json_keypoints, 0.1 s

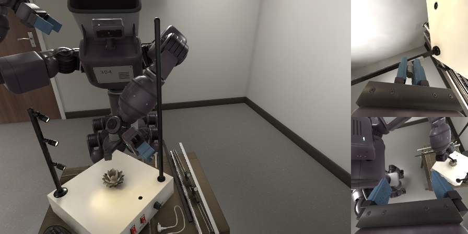R 448 -184 538, 3 78 -63, 100 -2 2, 94. L 828 129 170, 77 57 -27, -44 19 -88, 15. Camera 1383 107 599, -87 17 -46, 20 98 0
{"right": {"points": [444.3, -277.5, 613.4, 390.6, -183.1, 536.8, 504.6, -185.5, 538.9]}, "left": {"points": [735.1, 60.2, 201.8, 820.3, 132.3, 154.4, 835.6, 125.8, 184.8]}}

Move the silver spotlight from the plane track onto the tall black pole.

{"right": {"points": [444.4, -277.4, 613.2, 390.8, -183.1, 536.6, 504.7, -185.4, 538.7]}, "left": {"points": [739.4, 67.1, 200.8, 825.1, 138.9, 154.0, 839.8, 132.7, 183.4]}}
